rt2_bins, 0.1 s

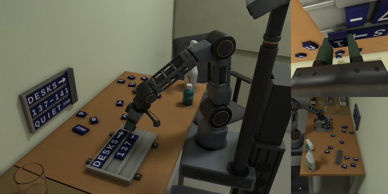R 414 151 59, 40 -2 -92, 9 100 2, 33. Base. Camera 111 970 690, 24 -84 -49, -96 -27 0

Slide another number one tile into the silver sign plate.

0 123 126 125 128 128 128 190 128 128 128
